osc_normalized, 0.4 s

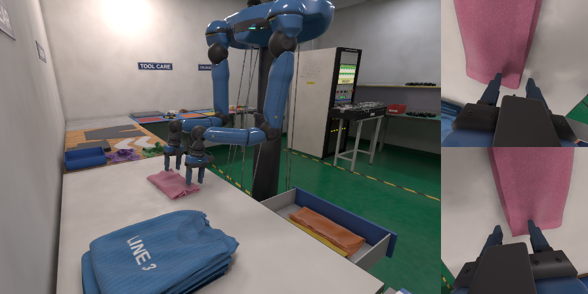R 413 -195 821, 16 1 -99, 99 5 16, 56. L 407 17 821, 16 0 -99, -99 0 -16, 54. Base. Camera 898 840 1278, -59 -75 -29, -78 62 -1

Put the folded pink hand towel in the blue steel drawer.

[0.008, -0.002, -0.027, 0.000, 0.000, 0.000, -0.19, 0.005, 0.003, -0.027, 0.000, 0.000, 0.000, -0.15, 0.000, 0.000, 0.000]
